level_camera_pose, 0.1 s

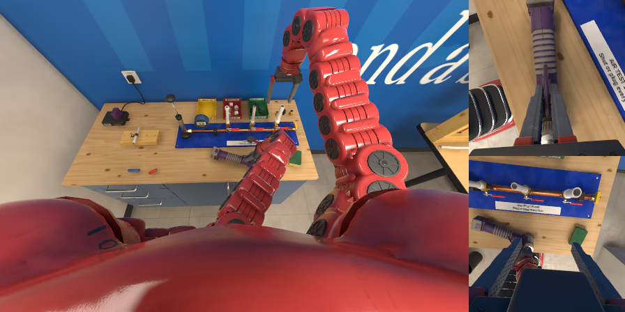R 191 465 537, 0 100 0, 100 0 2, 80. L 69 749 406, -45 88 14, 28 -1 96, 10. Camera 1683, 0 87 49, 100 0 0
R548616384500600500600500502080 L517687351455588514528499596010

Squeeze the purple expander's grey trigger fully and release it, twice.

R548616384500600500600500503080 L517689351455588513528500596010
